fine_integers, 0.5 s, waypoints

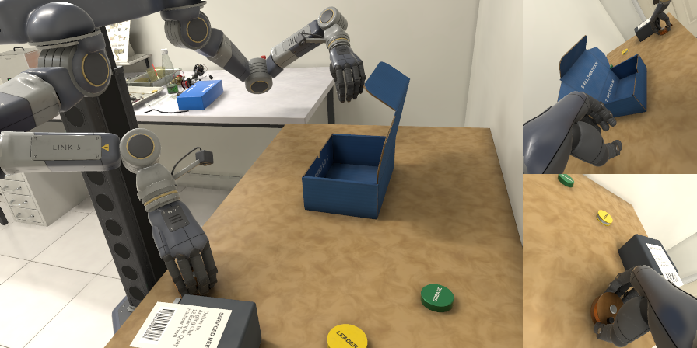R 377 -362 779, 0 0 -100, 82 -57 0, 42, tips 16 16 124, 21 71 125, 4 73 125, -13 69 121, -28 90 109. L 497 258 896, 11 -24 -97, -42 87 -26, 23, tips 15 -28 124, 21 -66 126, 4 -66 126, -12 -66 121, -28 -68 109. Base. Camera 729 -799 1246, -38 80 -46, 92 37 -12
37704,-36200,77880,-27853,-14521,2,4163,1559,1557,12412,2133,7123,12516,362,7319,12498,-1283,6936,12134,-2774,9018,10891,49659,25848,89592,-6797,29832,-3953,2288,1480,-2796,12430,2066,-6586,12570,402,-6583,12559,-1235,-6626,12122,-2753,-6835,10905,0,0,0

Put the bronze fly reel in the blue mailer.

37810,-36131,81773,-27819,-14579,5,2697,1461,3169,12209,2084,6128,12326,386,6733,12377,-1255,6695,12069,-2766,9035,10898,49654,25839,89596,-6800,29835,-3971,2291,1488,-2837,12429,2064,-6590,12569,407,-6519,12561,-1234,-6630,12119,-2756,-6850,10907,4,0,0
